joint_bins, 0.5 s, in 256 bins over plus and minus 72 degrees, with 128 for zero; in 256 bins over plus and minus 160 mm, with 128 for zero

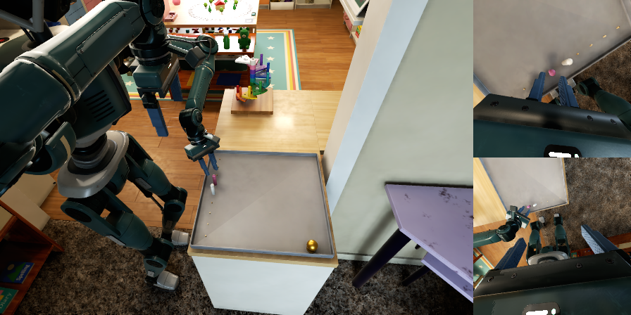R joints 129 38 -94 114 -53 96 -103, 332 -120 469, 0 0 -100, 0 -100 0, 110. L joints 70 33 -111 120 -140 60 58, 346 45 82, 26 -26 -93, -70 -71 0, 28. Torso joints 456. Base. Camera 531 -546 801, -10 67 -74, 99 10 -4

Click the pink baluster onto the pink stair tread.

128 128 128 128 128 128 128 255 122 124 127 118 124 123 126 64 128 128 128 128
